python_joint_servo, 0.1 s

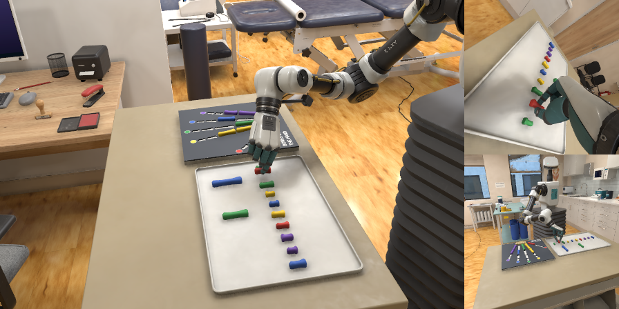R joints 7 38 114 60 -78 -51, 459 -303 837, 23 -12 -97, 44 90 0, 1, tips 15 35 124, 16 57 126, 6 45 63, -10 42 56, -22 42 51. Torso joints 320. Base. Camera 957 502 1458, -39 -76 -52, -87 48 -6
arm.servo_j([0.129, 0.655, 1.995, 1.039, -1.360, -0.895])
arm.gripper.move(0.001)
arm.move_thumb(0.015, 0.035, 0.124)
arm.move_index(0.016, 0.057, 0.126)
arm.move_middle(0.006, 0.045, 0.063)
arm.move_ring(-0.010, 0.042, 0.056)
arm.move_little(-0.022, 0.042, 0.051)
torso.move(0.320)
base.move(0.000, 0.000, 0.000)

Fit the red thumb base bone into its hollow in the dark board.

arm.servo_j([0.116, 0.840, 1.977, 1.272, -1.312, -0.995])
arm.gripper.move(0.000)
arm.move_thumb(0.016, 0.047, 0.120)
arm.move_index(0.018, 0.045, 0.121)
arm.move_ring(-0.010, 0.043, 0.056)
arm.move_little(-0.021, 0.041, 0.051)
